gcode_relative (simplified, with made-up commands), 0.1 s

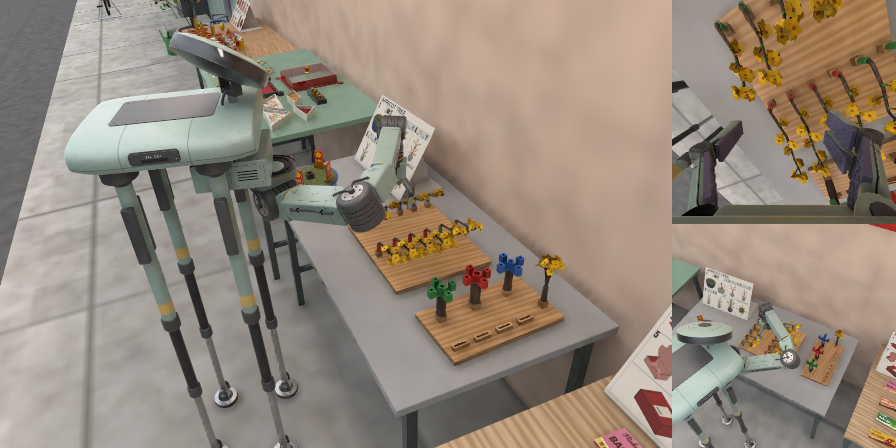R 563 57 204, -6 -4 -100, 98 -21 -5, 99. Base. Camera 372 -1325 1070, 1 83 -56, 99 -7 -8

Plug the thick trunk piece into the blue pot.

G91 G1 X15.5 Y-23.4 Z-1.0 A0.1 B-0.2 C-4.8 S99.5
